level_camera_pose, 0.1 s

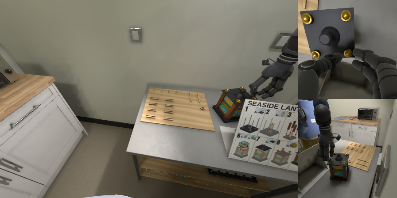R 579 398 471, 0 100 0, 100 0 2, 24, tips 0 -24 177, 15 22 178, -15 23 178. Base. Camera 611, 0 68 74, 100 1 0
R645599368500600500600500502024t500500500i500500500m500500500 B500500500

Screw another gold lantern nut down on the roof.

R645601368500600500600500502024
